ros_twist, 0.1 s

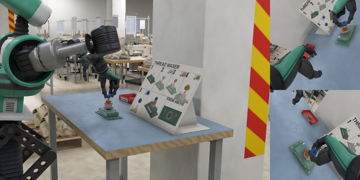R 446 -10 104, 0 -1 -100, 91 41 0, 21, tips 15 28 124, 24 64 126, 6 63 125, -10 41 61, -21 40 55. L 454 239 147, 0 0 -100, -85 52 0, 60, tips 15 -9 124, 24 -84 125, 6 -84 125, -10 -40 66, -22 -39 60. Base. Camera -177 -1518 438, 45 88 -19, 89 -45 1

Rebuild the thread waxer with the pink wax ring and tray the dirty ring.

right_twist: {linear: {x: -0.008, y: -0.003, z: -0.006}, angular: {x: 0.00, y: 0.00, z: -1.83}}
right_gripper: {position: 0.006}
right_thumb: {thumb_x: 0.000, thumb_y: 0.000, thumb_z: 0.000}
right_index: {index_x: 0.000, index_y: 0.000, index_z: 0.000}
right_middle: {middle_x: 0.000, middle_y: 0.000, middle_z: 0.000}
right_ring: {ring_x: 0.000, ring_y: 0.000, ring_z: 0.000}
right_little: {little_x: 0.000, little_y: 0.000, little_z: 0.000}
left_twist: {linear: {x: -0.001, y: -0.008, z: -0.005}, angular: {x: 0.00, y: 0.00, z: 0.00}}
left_gripper: {position: 0.060}
left_thumb: {thumb_x: 0.000, thumb_y: 0.000, thumb_z: 0.000}
left_index: {index_x: 0.000, index_y: 0.000, index_z: 0.000}
left_middle: {middle_x: 0.000, middle_y: 0.000, middle_z: 0.000}
left_ring: {ring_x: 0.000, ring_y: 0.000, ring_z: 0.000}
left_little: {little_x: 0.000, little_y: 0.000, little_z: 0.000}
cmd_vel: {linear: {x: 0.000, y: 0.000}, angular: {z: 0.00}}
